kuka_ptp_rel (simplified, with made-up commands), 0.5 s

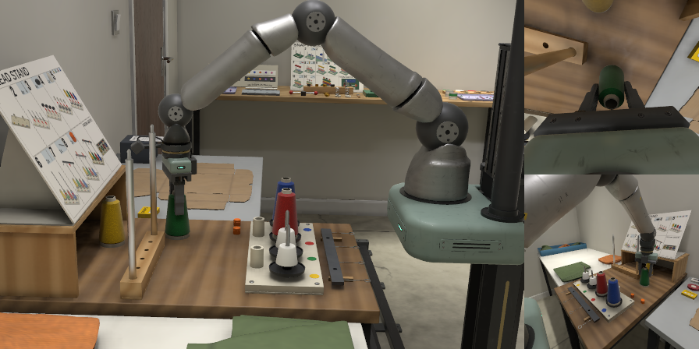R joints 1 48 7 82 -7 51 -11, 646 43 874, 0 1 -100, 33 -95 -1, 46. Torso joints 518. Camera 442 1478 1353, 1 -96 -27, -100 -1 2

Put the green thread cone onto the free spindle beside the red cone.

PTP_REL {A1 -0.81, A2 -5.25, A3 0.34, A4 3.95, A5 0.47, A6 1.27, A7 1.13}
GRIP(39.6)
